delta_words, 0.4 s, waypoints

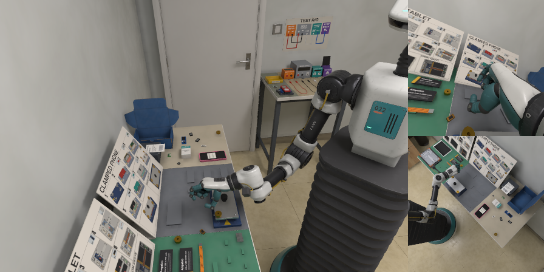R -52 723 655, -57 78 -24, -82 -54 20, 23, tips 17 20 106, 16 73 108, 7 43 74, -10 40 66, -21 39 60. Base. Camera 839, -2 54 84, 100 4 0

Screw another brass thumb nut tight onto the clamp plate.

R left 62 down 48 near 54 tipaway 13 ccw 9 tipright 26 open 1t500500500i500500500m500500500r500500499l500500500 B500500500
